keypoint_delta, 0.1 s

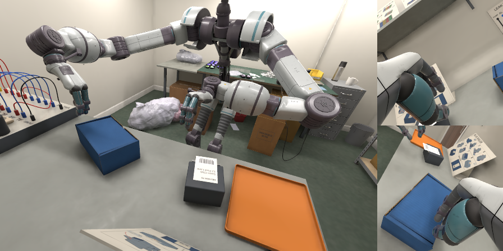R -391 326 607, 0 100 -1, 76 0 -65, 8, tips 22 43 153, 29 72 155, 6 72 154. L 22 336 580, -26 72 -64, 28 69 66, 30, tips 21 -32 153, 30 -83 154, 6 -84 155. Base. Camera 491, 5 51 86, 100 -9 0

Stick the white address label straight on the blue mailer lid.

R493503515503500500497500495t500499500i500500499m500500500 L545543490514469455530464470t500500500i500500500m500500500 B500500500
